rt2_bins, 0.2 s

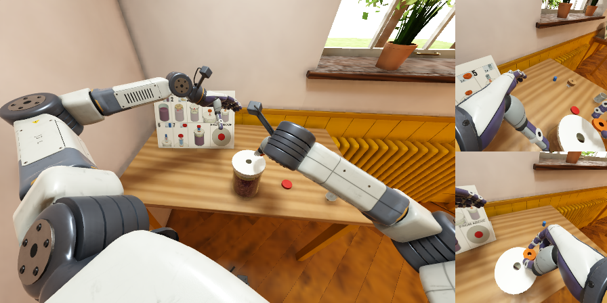R 477 169 233, 11 51 -85, 98 -21 1, 13, tips 15 27 124, 15 65 125, 7 45 63, -10 43 56, -22 41 51. L 542 331 260, 8 -63 -77, -99 -13 0, 96, tips 15 31 112, 21 -125 112, 4 -125 113, -12 -126 110, -29 -121 89. Base. Head 36 44. Camera 116 48 578, 58 42 -70, 58 -81 0

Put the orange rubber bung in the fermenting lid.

0 121 144 114 126 128 149 254 128 128 128 128 128 128 128 128 128 128 128 128 128 128 128 128 128 128 128 128 128 0 128 128 128 128 128 128 128 128 128 128 128 128 128 128 128 128 128 128 128 128
